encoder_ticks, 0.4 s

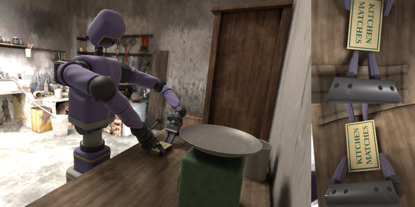R joints 92 16 -135 94 -108 -1 8, 337 66 29, 7 71 -70, 99 -10 0, 68. L joints 71 58 -99 84 124 -52 87, 346 172 25, -6 -61 -79, -99 11 0, 20. Torso joints 348. Camera 711 -637 396, -48 86 -20, 87 49 6
3093,2225,509,3118,824,2037,2140,68,2853,2705,927,2999,3461,1454,3042,20,348

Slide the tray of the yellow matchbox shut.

3093,2236,522,3130,822,2051,2135,68,2853,2708,930,2993,3465,1446,3034,20,348
